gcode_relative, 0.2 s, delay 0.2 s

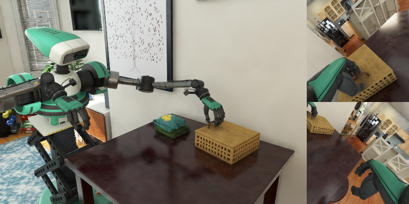R 470 -152 967, 17 2 -98, 97 17 17, 36, tips 15 21 124, 23 72 126, 7 73 125, -10 40 66, -21 39 59. L 731 440 849, 13 -4 -99, -96 24 -14, 30, tips 14 -25 125, 21 -70 125, 4 -69 125, -13 -70 122, -27 -72 109. Camera 1264 -603 1352, -63 71 -32, 75 66 -3

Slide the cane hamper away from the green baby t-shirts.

T1 G91 G1 X0.0 Y0.0 Z0.0 A0.0 B0.0 C0.0 S36.4
T2 G91 G1 X0.3 Y0.1 Z5.5 A0.0 B0.0 C0.0 S43.1
T2 M100 (thumb) 0.1 2.9 0.0
T2 M100 (index) 0.0 -3.2 0.0
T2 M100 (middle) 0.0 -1.2 0.0
T2 M100 (ring) 0.5 -1.2 0.0
T2 M100 (little) 0.1 -3.2 0.0
